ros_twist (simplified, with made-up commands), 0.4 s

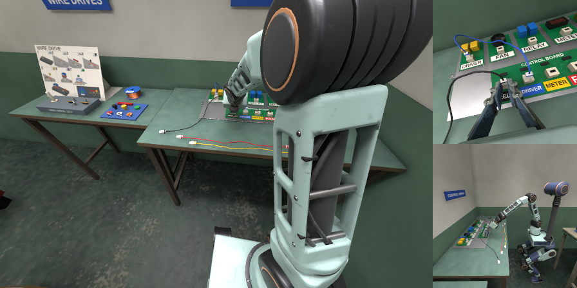R 648 158 872, 69 2 -72, 3 -100 0, 15. Base. Camera -2 147 1287, 68 11 -73, 16 -99 0

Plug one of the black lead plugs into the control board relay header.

twist: {linear: {x: -0.002, y: 0.002, z: -0.025}, angular: {x: 0.00, y: 0.02, z: -0.02}}
gripper: {position: 0.000}
cmd_vel: {linear: {x: 0.000, y: 0.000}, angular: {z: 0.000}}
